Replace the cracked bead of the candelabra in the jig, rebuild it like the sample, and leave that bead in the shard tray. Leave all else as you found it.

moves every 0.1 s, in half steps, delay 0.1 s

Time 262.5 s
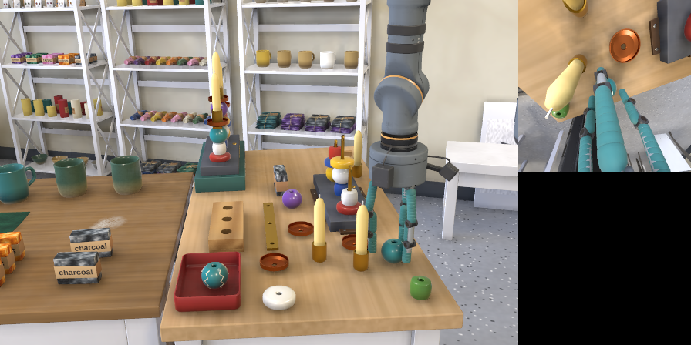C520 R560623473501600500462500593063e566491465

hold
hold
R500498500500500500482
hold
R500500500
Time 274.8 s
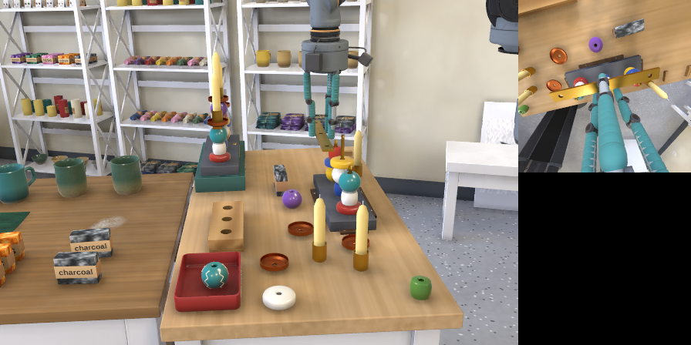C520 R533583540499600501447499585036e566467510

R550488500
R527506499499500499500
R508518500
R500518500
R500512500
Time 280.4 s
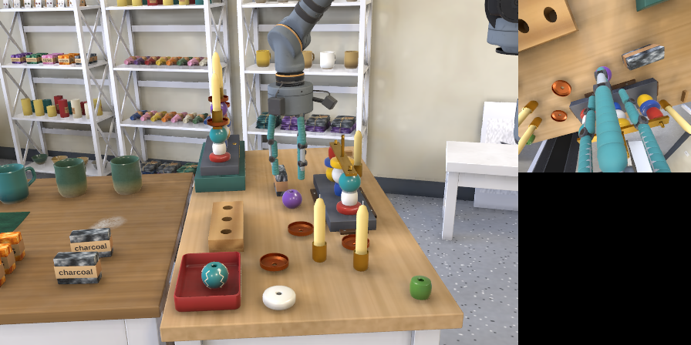C520 R515606539501600500454501589062e550494511

hold
R500504500
hold
hold
R501518501
R500538503
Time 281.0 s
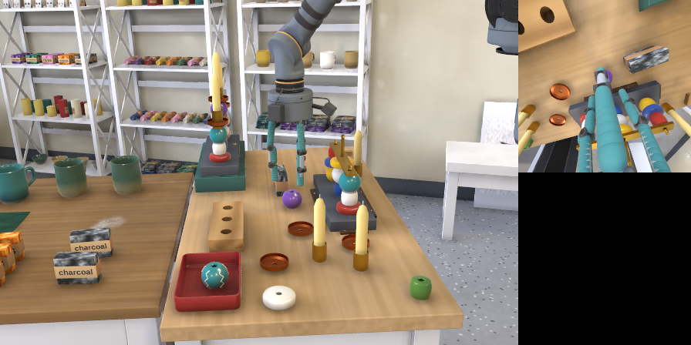C520 R515610539500600500455500589062e549496512

R499548501
R499546501
R500542500
R500538500
R500530500
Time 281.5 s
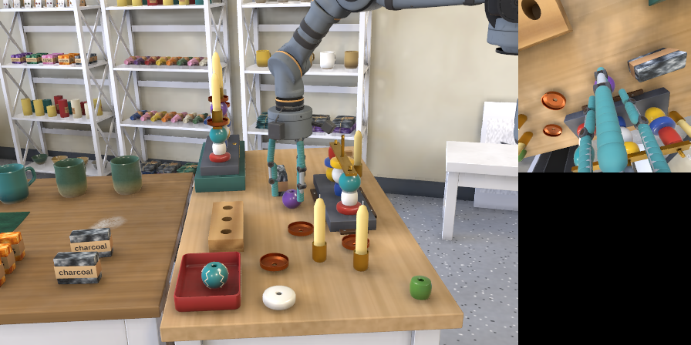C520 R515621540501600500455500589062e548506513

R500520500
hold
R500502500
hold
R500500500500500500482
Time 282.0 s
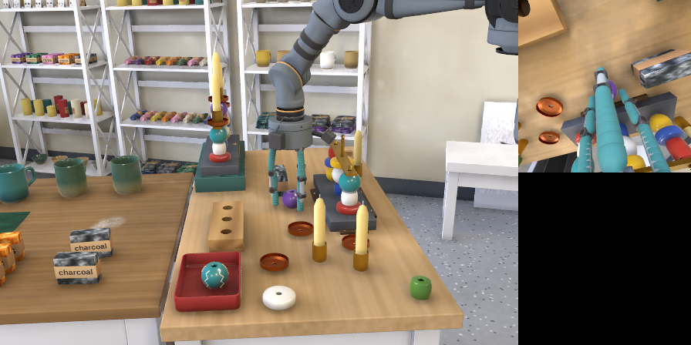C520 R515625539500600500455500589062e548510513

hold
hold
hold
hold
hold
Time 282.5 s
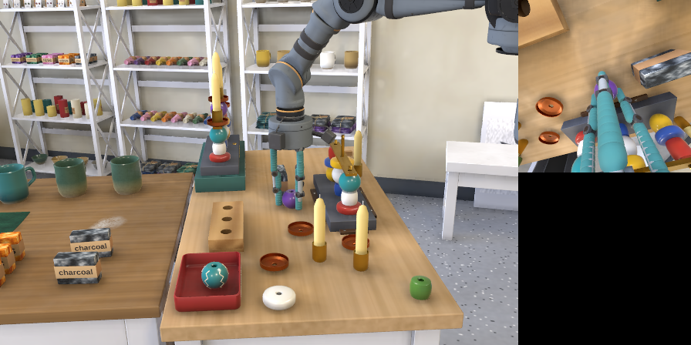C520 R515625539500600500455500589046e548510513

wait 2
R500486500
R500468500
R501438501
R506412500500498500500
R510394499
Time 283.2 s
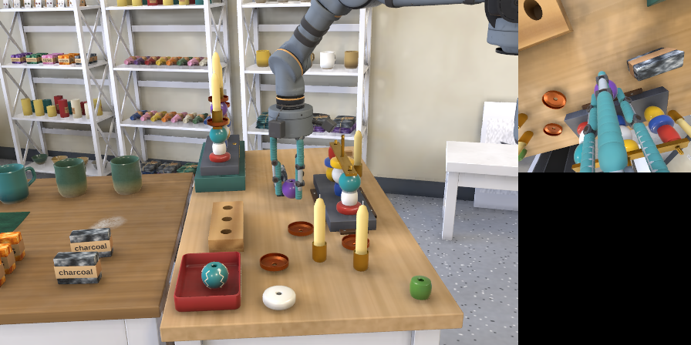C520 R515616540500600500454500589046e548504513

R518390499500496500500
R531392501499496499500e531408487
R547398503499496499500e540412487
R564410503499494499500e551416490
R579424505
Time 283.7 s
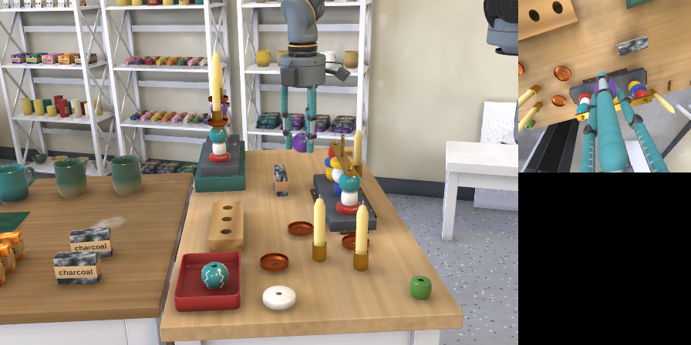C520 R523588540499600501451499587046e556478510

R583442506499496499500
R579460505499496499500
R565480504499496499500
R549498503
R527512502
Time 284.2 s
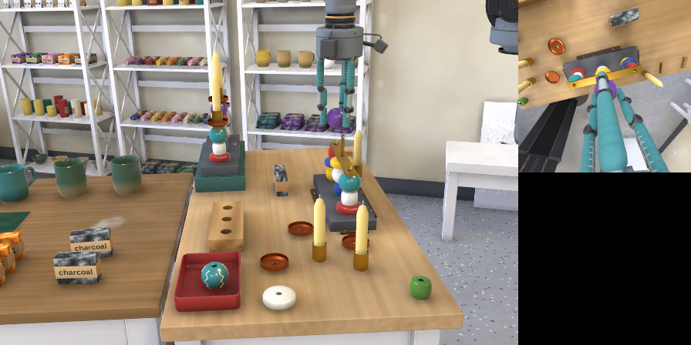C520 R542577541499600501448499585046e571462509

R510520502
R500520500
R500514500
R500506500
hold
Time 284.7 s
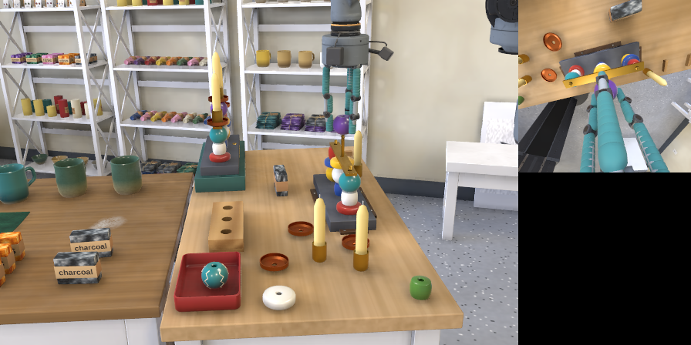C520 R545581542500600500448500585046e572463511

R500498500500498500500
hold
hold
R500504500
R499508499
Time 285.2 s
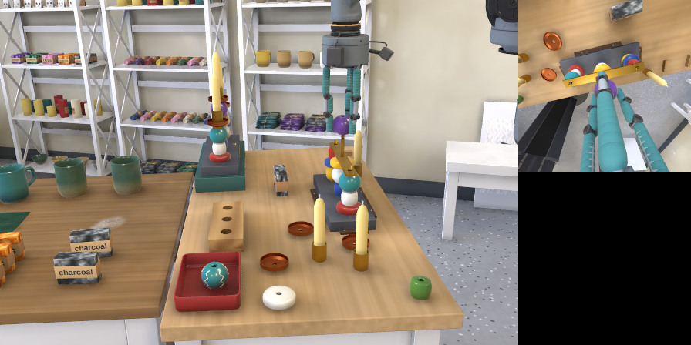C520 R545581542500600500447500585046e572463511

R497514500
R500516500
R500510500
hold
hold
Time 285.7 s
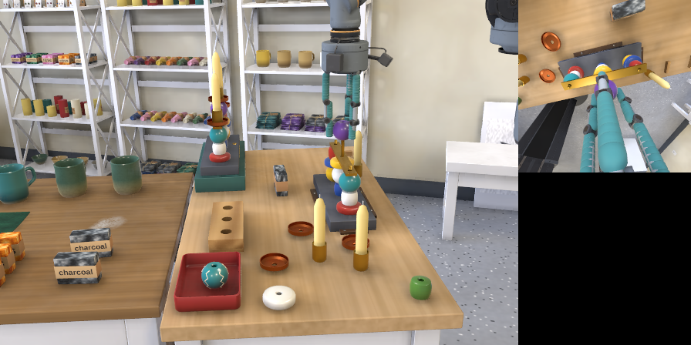C520 R544584541500600500447500585046e570465512

hold
R500522500
R500544500
R500550500
R499540501
R501526501
